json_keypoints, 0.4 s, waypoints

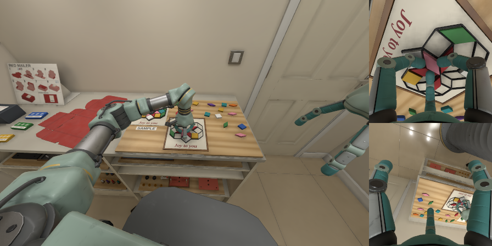R 361 -256 298, 0 0 -100, 0 100 0, 142, tips 0 -82 147, 71 41 147, -71 41 147. L 541 147 26, 0 0 -100, 18 98 0, 23, tips 0 21 133, 16 -10 132, -15 -10 133. Base. Camera 106 22 524, 71 20 -68, 27 -96 0
{"right": {"points": [361.5, -256.2, 417.9, 361.0, -337.1, 297.8, 361.3, -175.0, 298.0], "thumb": [0.0, -81.8, 146.7], "index": [70.7, 40.8, 146.7], "middle": [-70.7, 40.8, 146.7]}, "left": {"points": [541.0, 146.3, 145.9, 544.5, 167.8, 26.0, 536.7, 125.9, 25.9], "thumb": [0.0, 21.3, 132.8], "index": [16.0, -9.9, 132.1], "middle": [-15.1, -9.6, 132.6]}, "base": [0.0, 0.0, 0.000]}

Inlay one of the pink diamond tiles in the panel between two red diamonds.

{"right": {"points": [361.4, -255.9, 417.9, 360.9, -336.9, 297.9, 361.3, -174.8, 297.9]}, "left": {"points": [543.0, 154.2, 163.8, 546.9, 183.1, 43.9, 537.9, 126.4, 43.7], "thumb": [0.0, 30.2, 132.8], "index": [23.8, -14.0, 132.0], "middle": [-24.8, -14.6, 132.5]}}
